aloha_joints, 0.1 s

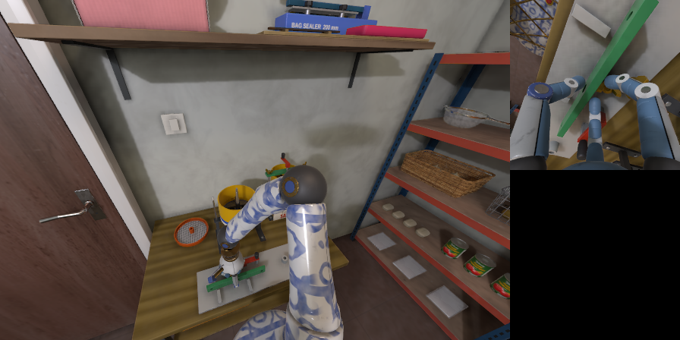R joints 25 36 46 130 -50 33 59, 395 90 885, 1 0 -100, 100 1 1, 32, tips 0 -24 147, 21 12 147, -21 12 147. Torso joints 576. Base. Camera 25 123 1622, 80 -27 -53, -32 -95 0
[0.434, 0.629, 0.802, 2.269, -0.876, 0.581, 1.038, 0.22, 0.000, -0.024, 0.147, 0.021, 0.012, 0.147, -0.021, 0.012, 0.147, 0.576, 0.000, 0.000, 0.000]

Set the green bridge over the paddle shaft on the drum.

[0.423, 0.633, 0.790, 2.270, -0.887, 0.571, 1.049, 0.22, 0.000, -0.024, 0.147, 0.021, 0.012, 0.147, -0.021, 0.012, 0.147, 0.576, 0.000, 0.000, 0.000]
